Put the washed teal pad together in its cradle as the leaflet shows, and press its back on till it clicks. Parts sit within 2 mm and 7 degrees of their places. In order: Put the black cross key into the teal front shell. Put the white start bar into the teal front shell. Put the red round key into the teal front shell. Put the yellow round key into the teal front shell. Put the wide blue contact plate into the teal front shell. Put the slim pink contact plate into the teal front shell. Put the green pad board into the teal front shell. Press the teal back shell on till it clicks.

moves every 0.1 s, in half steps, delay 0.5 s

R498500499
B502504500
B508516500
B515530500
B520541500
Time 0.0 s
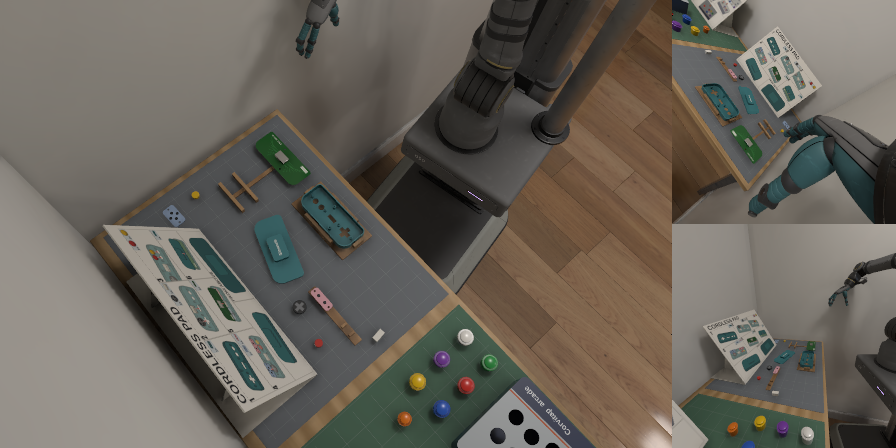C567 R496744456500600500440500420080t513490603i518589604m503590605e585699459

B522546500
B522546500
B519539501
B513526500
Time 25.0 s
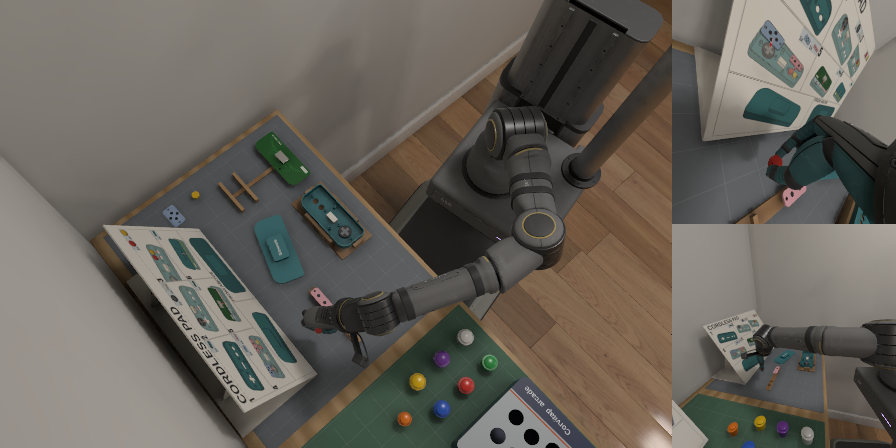C567 R497800325500600499402500518006t513525604i513549605m505537554e597738352

R499492646502442501500e436434669
R498492640501442503500e458464628
R497498635501444503500
R497510620501450503500
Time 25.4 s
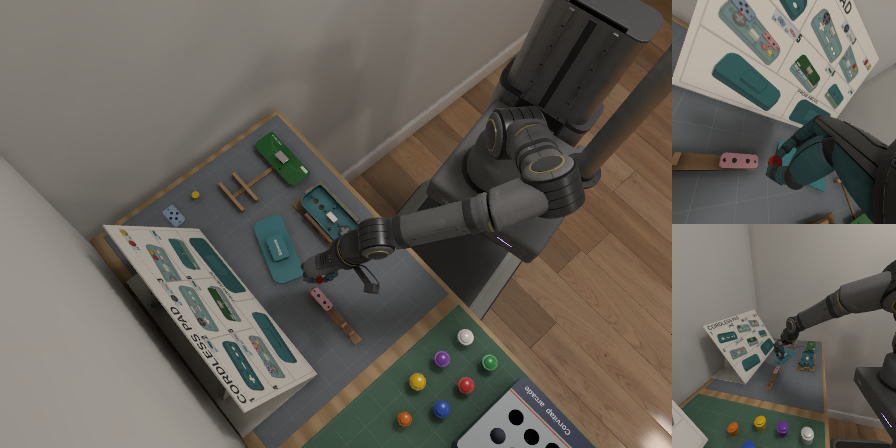C567 R497799352501600499401501483006t513525604i513549605m505537554e586709375

R498524590500464500500
R497536558500478500500
R499542531500488500500
R499540512
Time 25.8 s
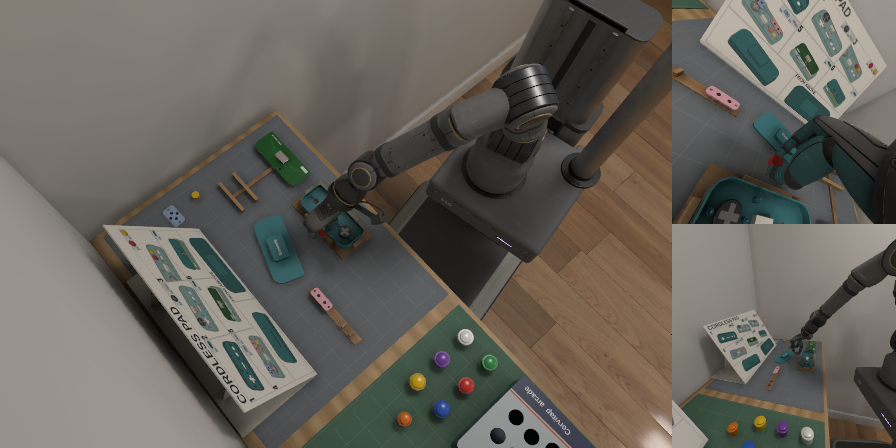C567 R498799376501600500413501451006t513525604i513549605m505537554e577701399

R501530503
R500518500t502512497m500501499
hold
hold
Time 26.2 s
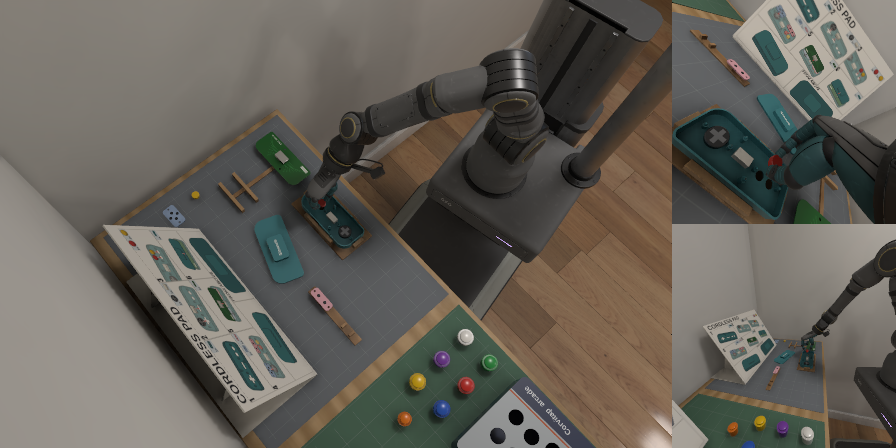C567 R497803391500600500425500434006t513525604i513549605m505537554e570703400

hold
hold
R498504499
R497506498
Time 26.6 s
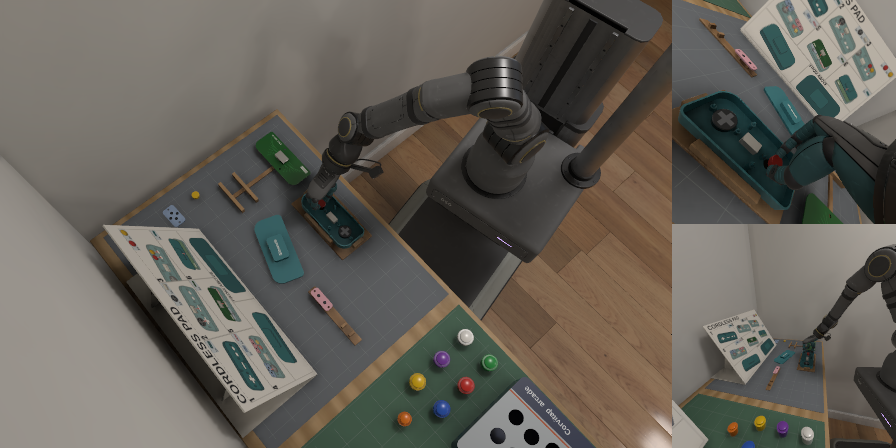C567 R497808392500600500426500433006t513525604i513549605m505538553e567704399

R497510498
R497512498
R498510499
hold
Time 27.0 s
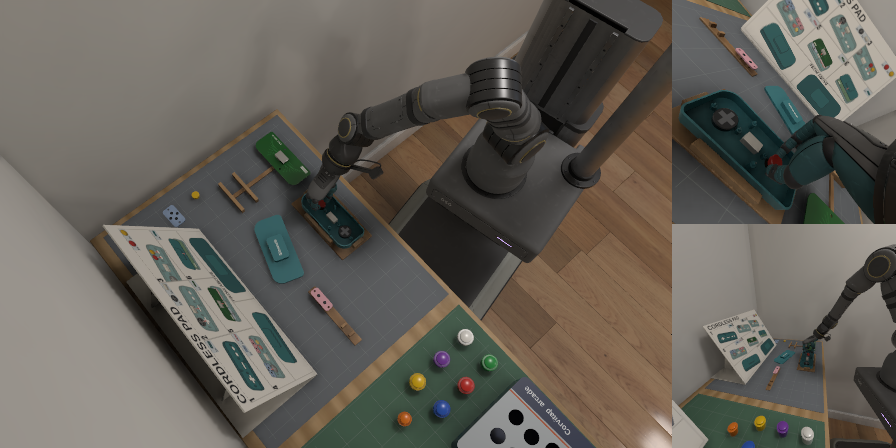C567 R497808392500600500426500433006t514525604i513549605m505538553e567704399

hold
hold
Rt501511497i501491497
R500502500t501505499i501496499
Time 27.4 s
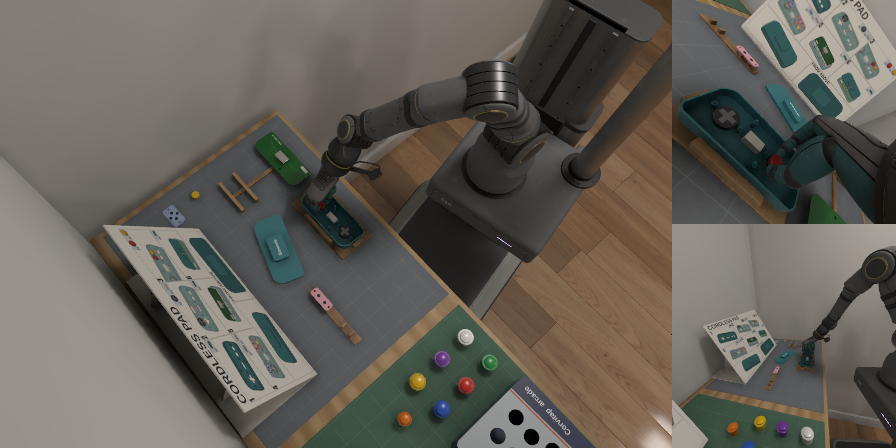C567 R497810392500600500426500433006t514525604i513549605m505538553e566705398

Rt500499500i501500500
R500500500i500501500
R498496499t500498500i500502500
R498488499t500498500i499503500
R498472499t500496500i500504500
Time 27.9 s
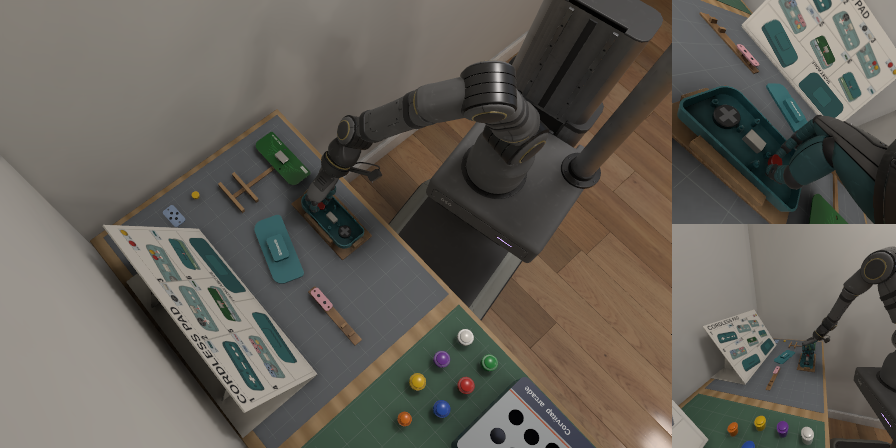C567 R497810392500600500426500433006t514525604i513550605m506538553e566705398

R500458500i500506500m500499504
R500448500t499498500m500499503
R500448500i499504500m500499507
R500458500m500499506
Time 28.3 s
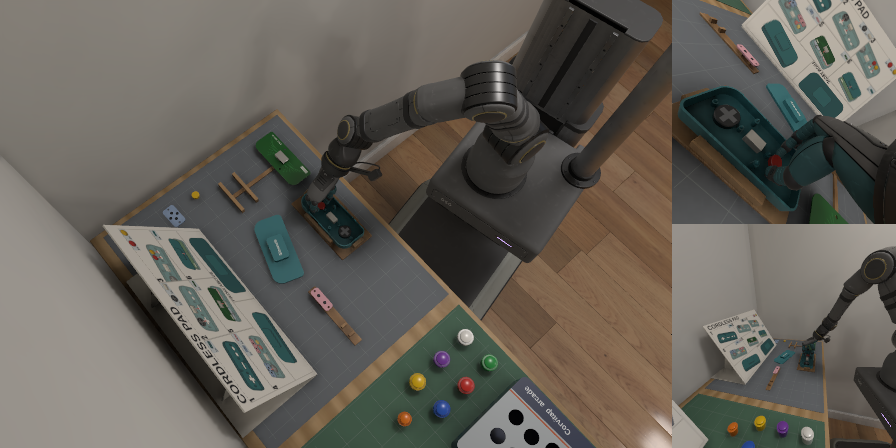C567 R497809392500600500426500433010t514522604i513552605m506538553e566705398

R498472499m500500505
R498486499m500500502
Rm500500502
hold
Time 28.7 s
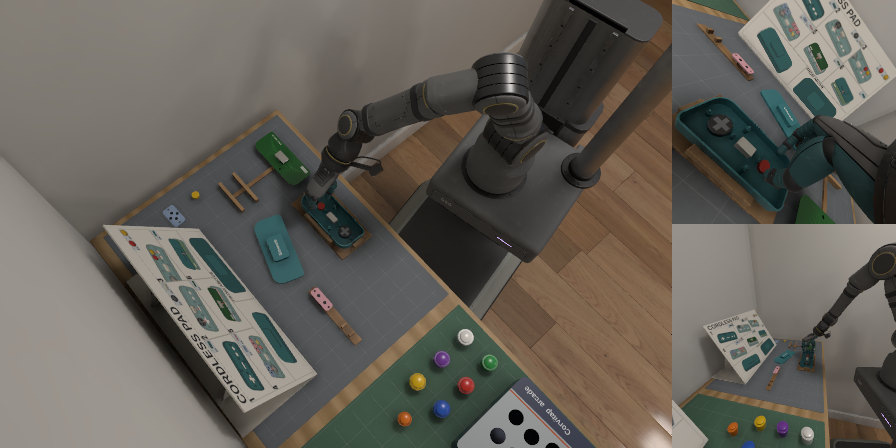C567 R497802392500600500426500433015t513519604i513558605m506537556e571702401

hold
B501499500
B505492500
B513479500
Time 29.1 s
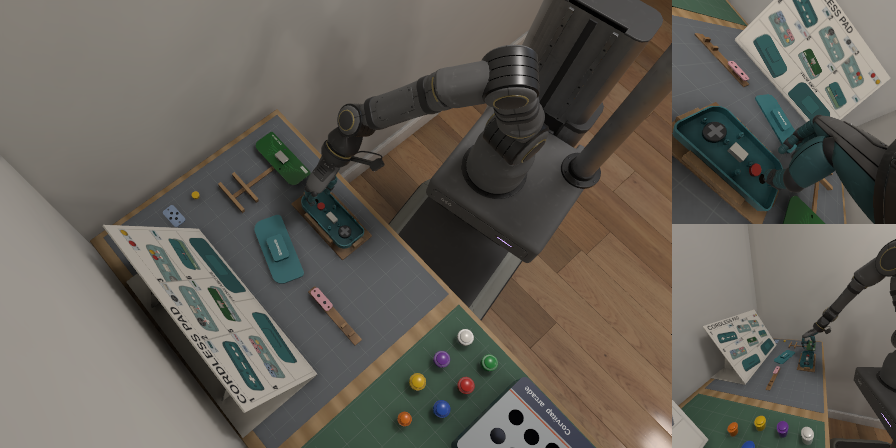C567 R497798392500600500426500433016t513519604i513559605m506536561e574701402

B520466499
B524459499
B524460500
B520467500
B512480500
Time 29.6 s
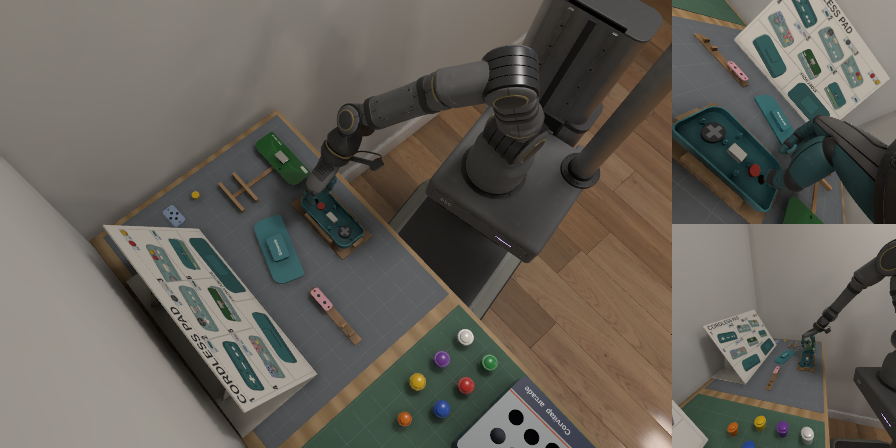C567 R495798392500600500426500433015t513519604i513559605m506536562e569701403

hold
hold
hold
hold
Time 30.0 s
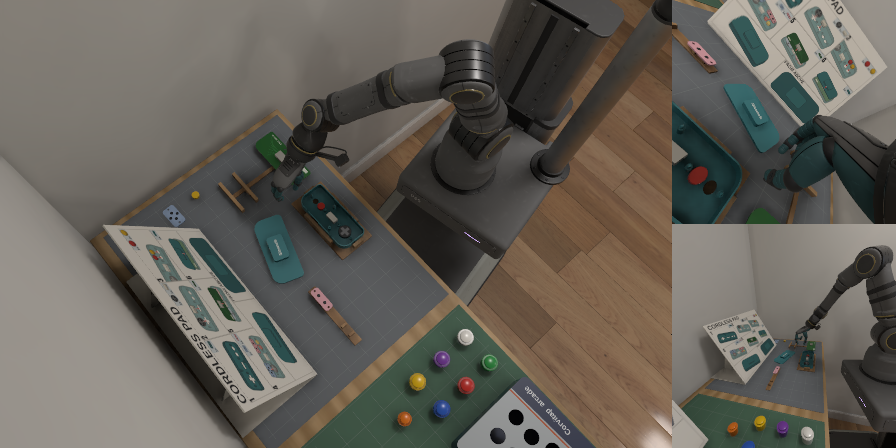C567 R477798394500600500425500433015t513519604i513559605m506536562e554701404

hold
hold
R494500501500502500500t500499500i500501500
R484500502498504499500
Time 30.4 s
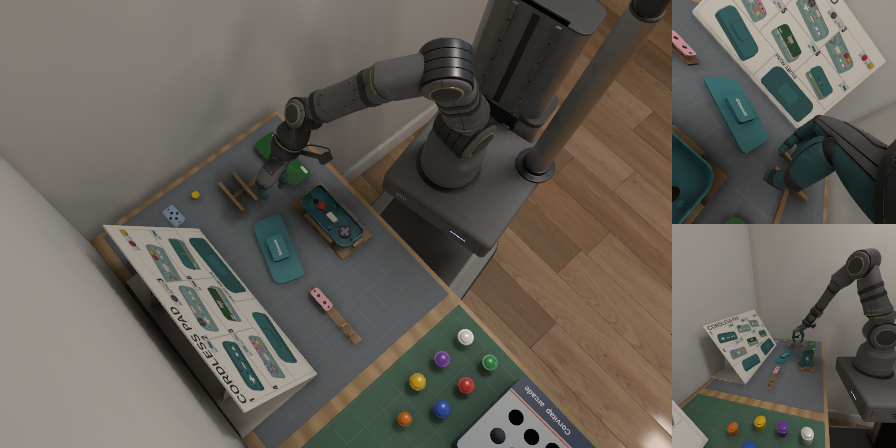C567 R472798395500600500426500433015t513519604i513559605m506536562e548701405

R460500502497512498500i500501500
R432500505493522496500
R396500508492532494500
R372502511488540492500
R357506513488546492500
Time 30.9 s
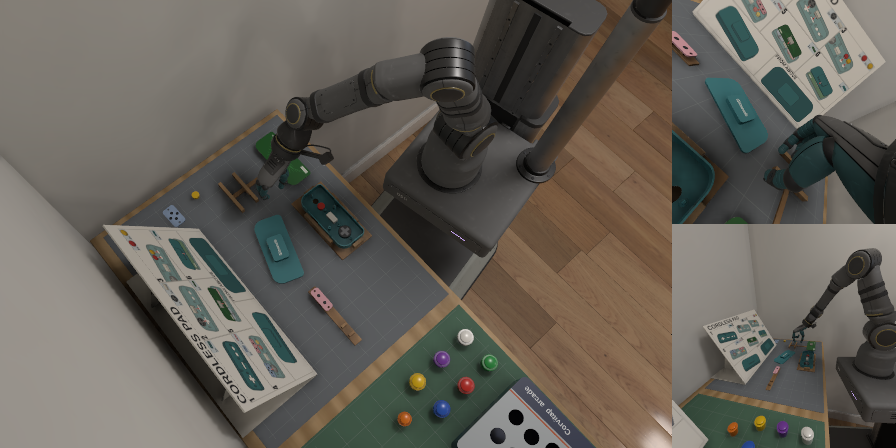C567 R471798395500600500425500434016t513519604i513559605m506536562e547701405

R352514512487548494500
R362526512486546496500
R381538510487540498500
R411548508490530501500
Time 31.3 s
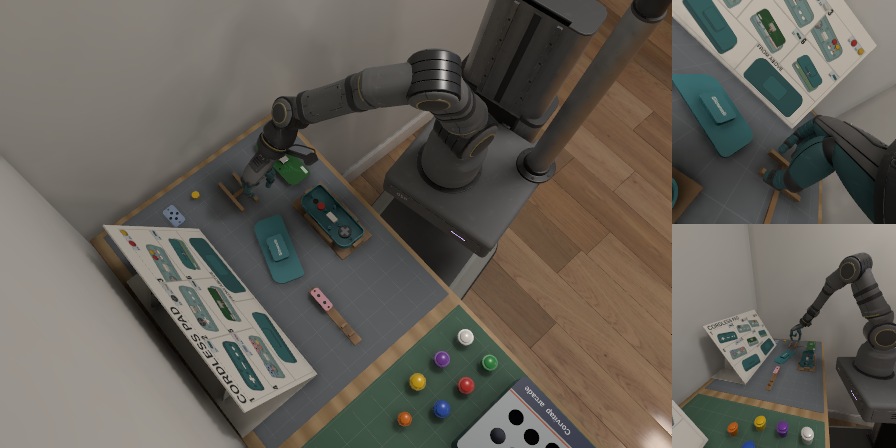C567 R459798396503600496417500444017t513518604i513560605m506536562e537707399

R442554504494520501500
R470550502
R487542501
R496528499
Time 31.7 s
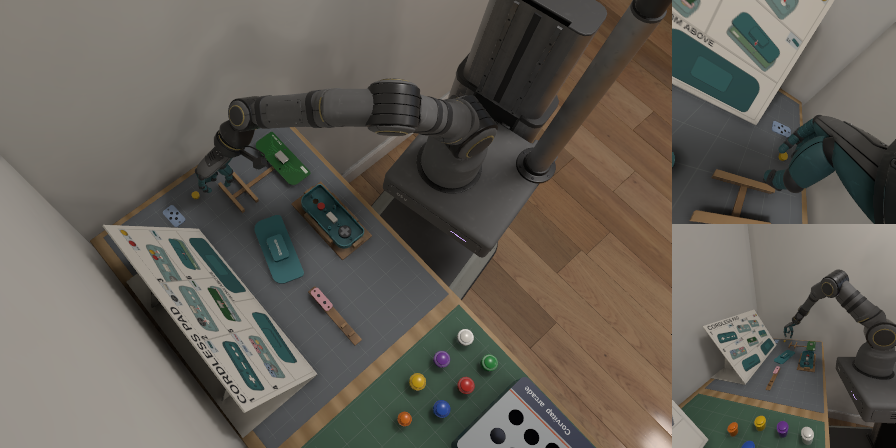C567 R435801398506599487405501468017t513518604i513560605m506536562e522722396

R499518502
R500508500
hold
hold
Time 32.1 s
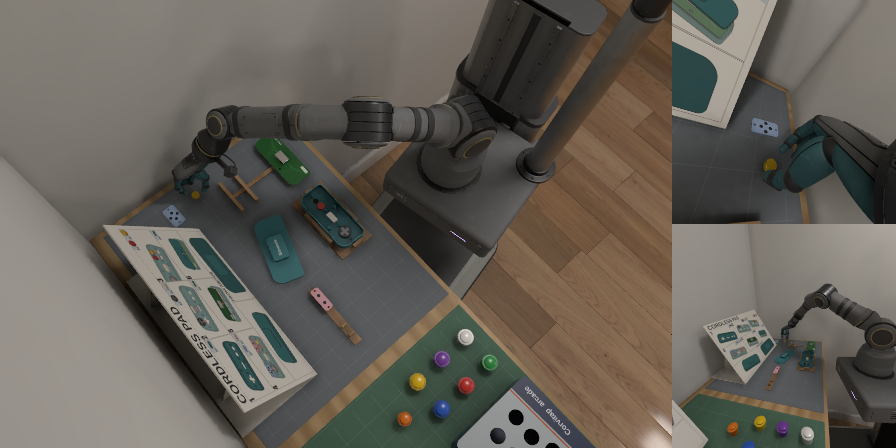C567 R425810398505599483402501479017t513518604i513560605m506536562e516730397

hold
Rt500503500i500497500
Rt500505500i500495500
Rt500505500i500495500
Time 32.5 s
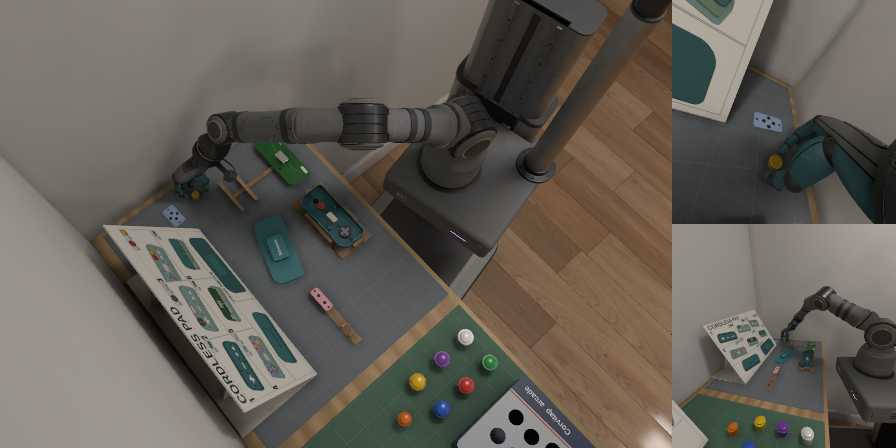C567 R425813398504599483402500479017t513518604i513560605m506536562e515731397

Rt500504500i500495500
Rt500504500i500495500
Rt500504500i501495500
Rt500504500i501495500
Rt500501499i500497499
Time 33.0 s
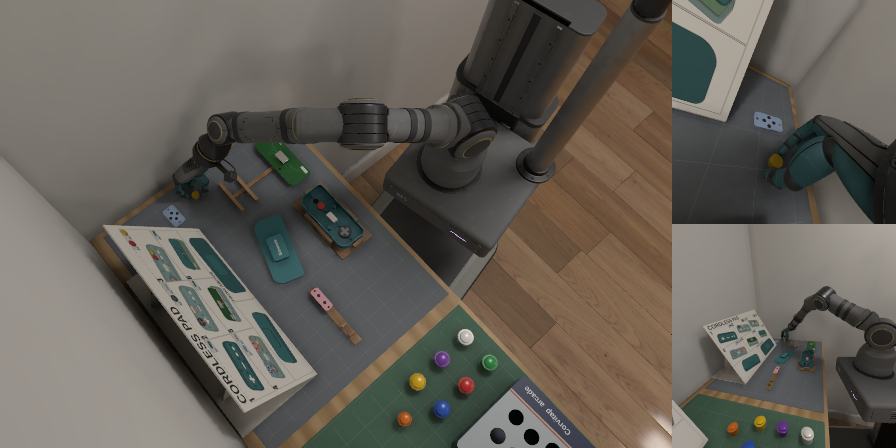C567 R425813398504599484402500479011t513522604i513556605m506536562e515731397

Rt501506498i501493498m500500499
Rt501511497i502489496m500500497
Rt501512496i502489496
R500494500t501513497i502488496m500500497
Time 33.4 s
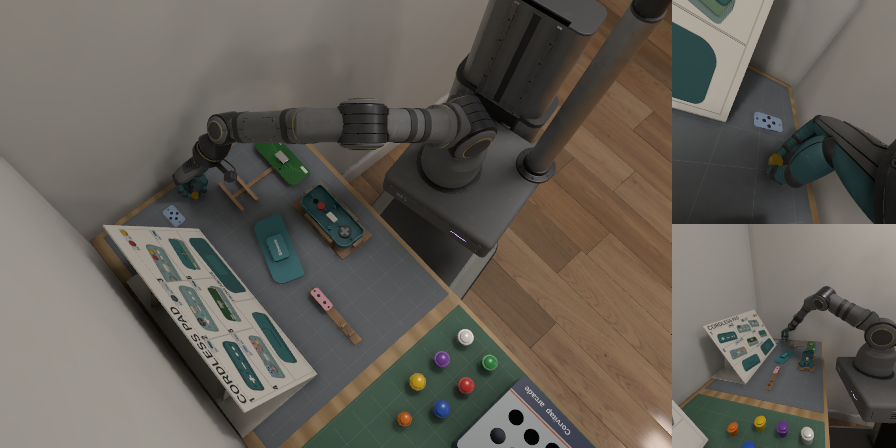C567 R425813398504599484402500479006t513525605i513552606m506536562e515731397

R500488500m500500497
R503470499e509488494
R508454498500498500500m500500497e514480493
R526442498500490500500e527462496
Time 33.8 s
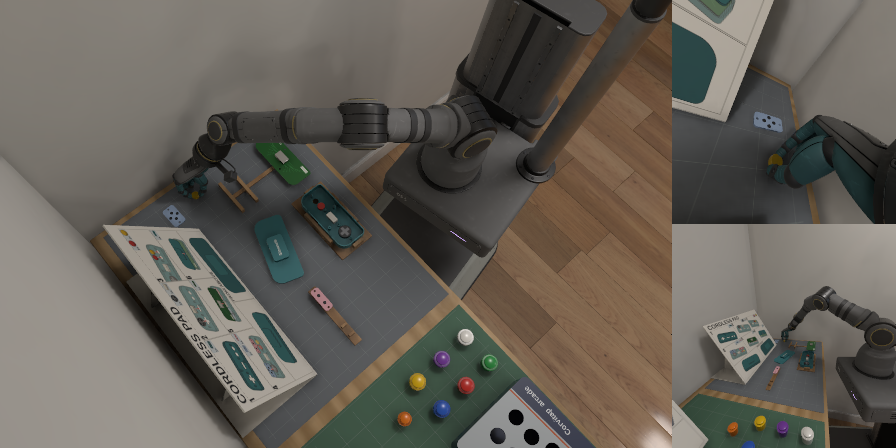C567 R425813398504599484402500479005t513526604i514551605m506536561e515731397

R550438497500482500500e538444501
R584446496498470499500m500500498e553428511
R614458494498458499500e563422518
R639476494498450499500
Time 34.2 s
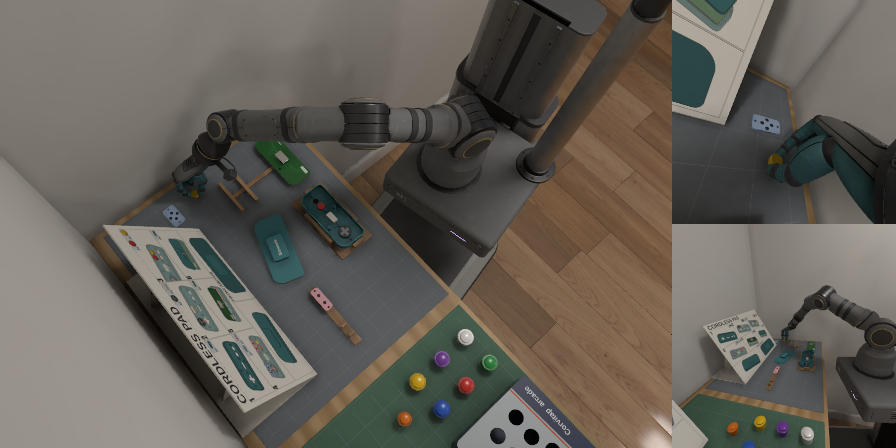C567 R425810399504599484402500479004t513526605i514551605m506536557e516730397

R650488494500444500500m500501498
R654498492501442498500
R655500490501442498500
R655502490499442497500
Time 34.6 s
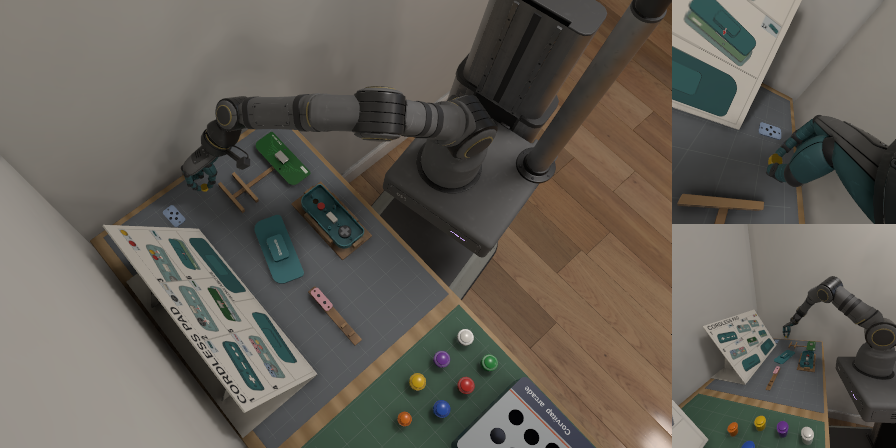C567 R437800398506599484406500465004t513526605i514551605m506536555e525718397

R654502492499442497500
R640508492499448497500
R620516493499456497500
R585528494499468497500
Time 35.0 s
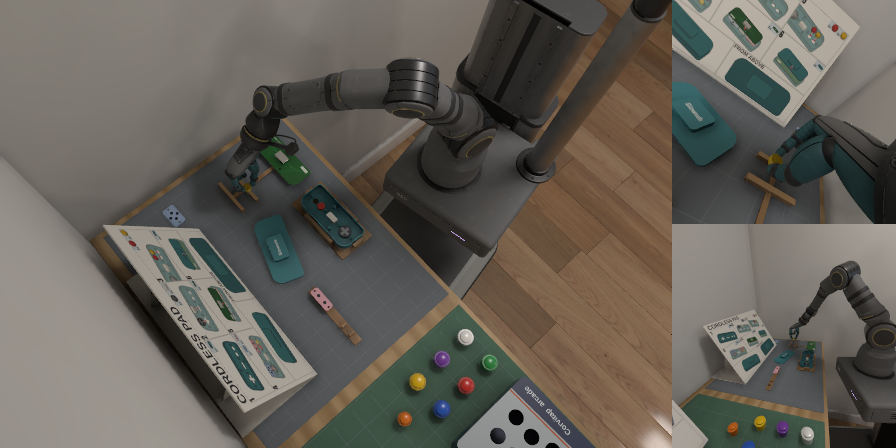C567 R463798397510599487422499437005t513526605i514551605m506537553e537707403

R553536497499478497500
R526540498
R508538498501496498500
R500528500
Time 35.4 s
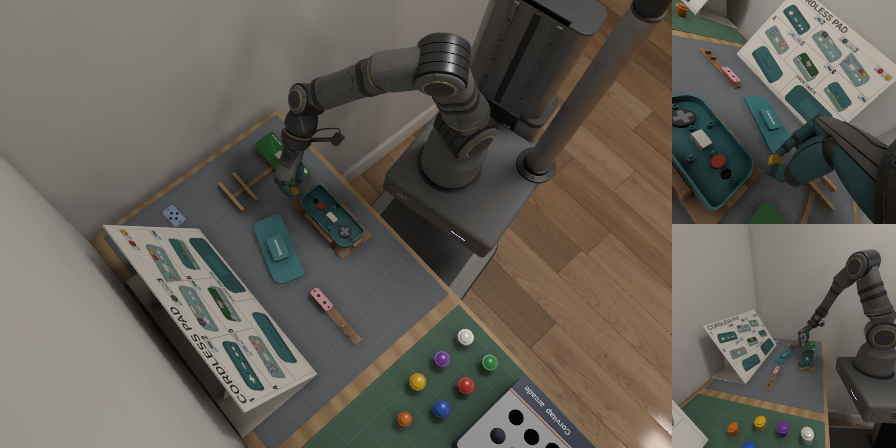C567 R487799396513599490445499417005t513526605i514551605m506537553e548700409

R500518500
hold
hold
R498500499t502512496i501488496
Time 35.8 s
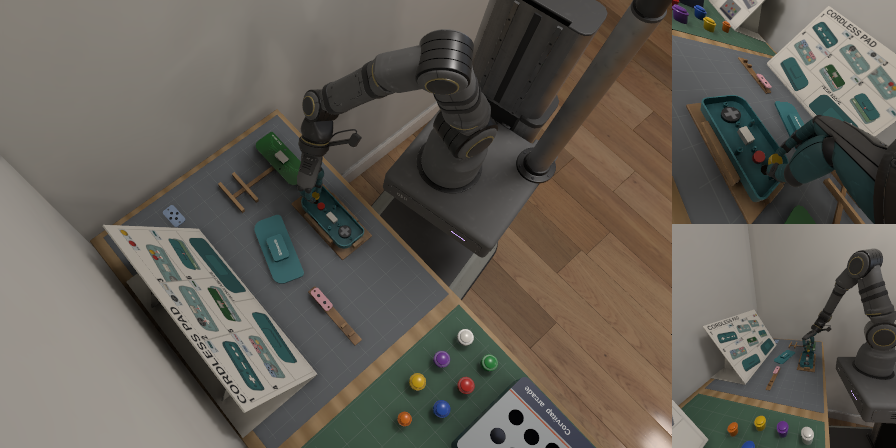C567 R494806396515598491453499412005t513526605i514551605m506537553e546701408

R498500499
hold
hold
R498502499
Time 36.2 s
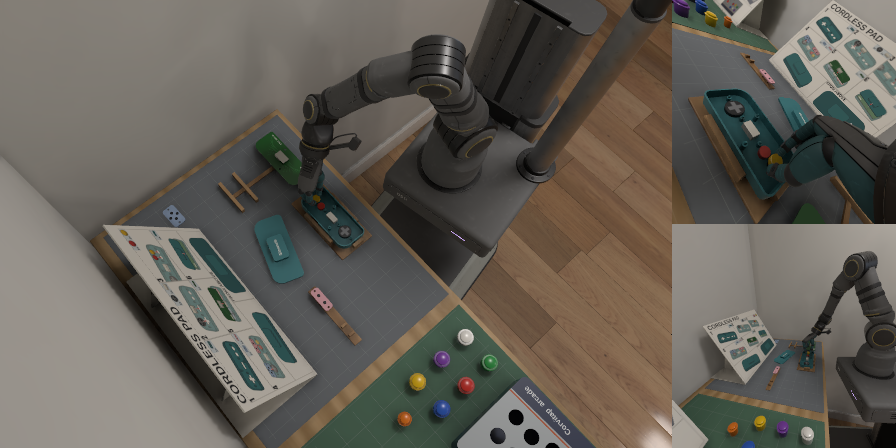C567 R494808396515599492453500412005t513526605i514551605m506537553e544702407

R497506501
R497510501
R497512501
R498510499
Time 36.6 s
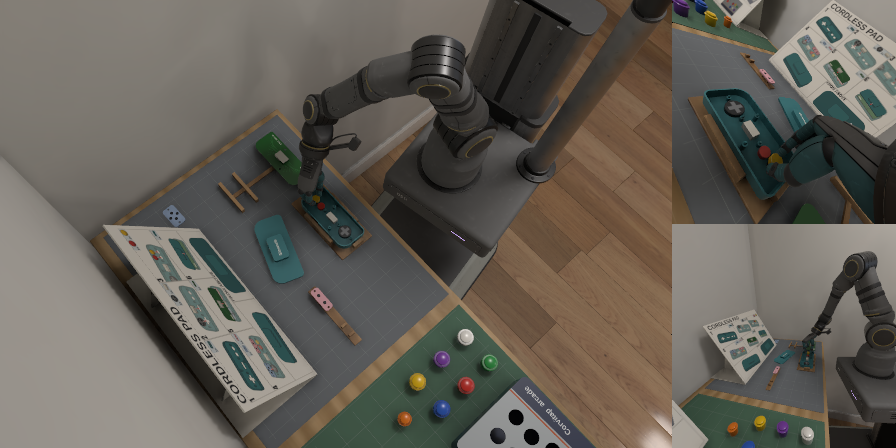C567 R494808396515599492453500412005t514527604i513551605m506537553e544702407

hold
hold
hold
R500502500t500508497i502491497
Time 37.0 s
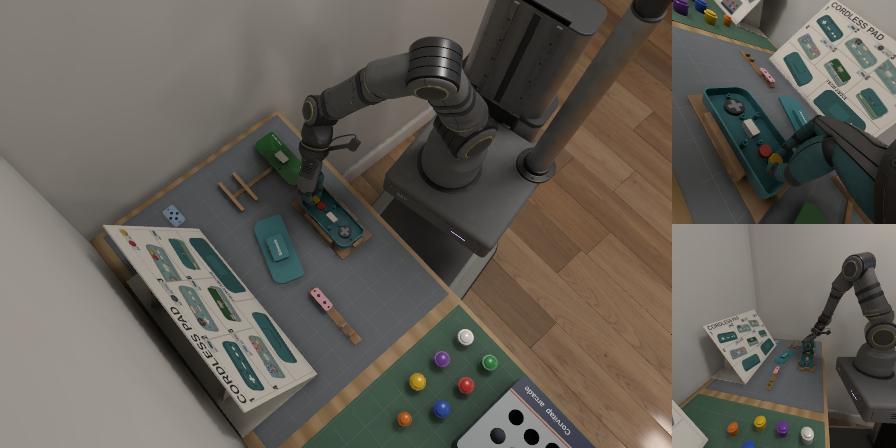C567 R494809396515599492453500412005t514527604i513551605m506537553e543703407

Rt500503499i501497499
Rt500499500i500501500
R500500500t500499500i499502500
R500496500t500498500i499502500
R498488499t500498500i499503500
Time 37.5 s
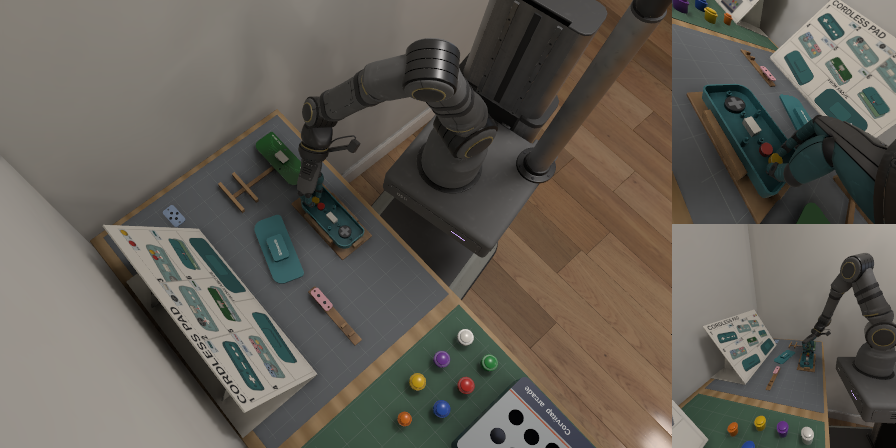C567 R494810396515599492453500412005t514527604i513551605m506537553e542703406

R498472499t500495500i500506500m500500501
R496456499t499490500i500511500m500498503
R487446501502500501500t499489500i500511500m500499506
R473446501502502504500m500500507
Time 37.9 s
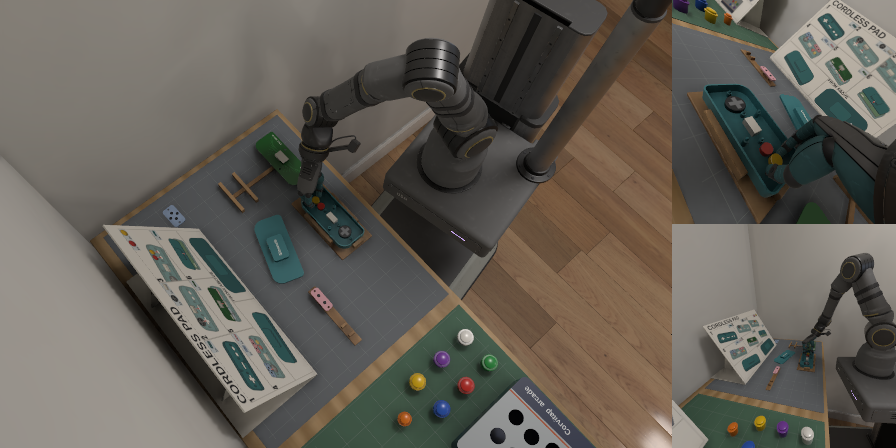C567 R494810396515599492453500412008t514524604i513553605m506537553e542703407

R442458504504506505500m500500505
R409474507506510509500m499500504
R377488507507514512500e442530464
R358496504509516516500
